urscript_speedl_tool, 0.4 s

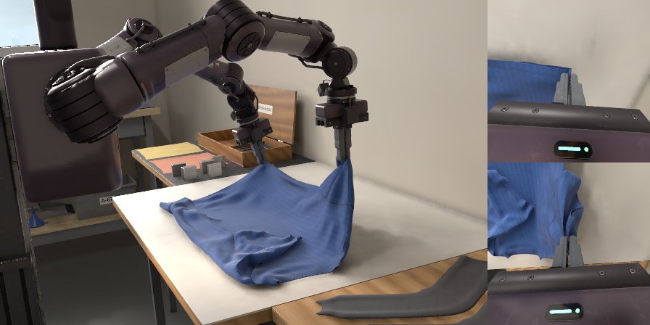R 206 288 1252, 0 100 -1, 92 0 40, 2. L 28 390 1713, 24 96 10, 89 -26 37, 3. Base. Camera 1307, -2 22 97, 100 8 0

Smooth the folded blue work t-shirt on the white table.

speedl(in_tool([-0.003, 0.007, -0.019, 0.00, 0.00, 0.02]), a=5) # right
rq_move(255) # right
speedl(in_tool([0.005, 0.020, -0.011, -0.03, 0.00, 0.00]), a=5) # left
rq_move(241) # left
set_base([0.000, 0.000, 0.000])
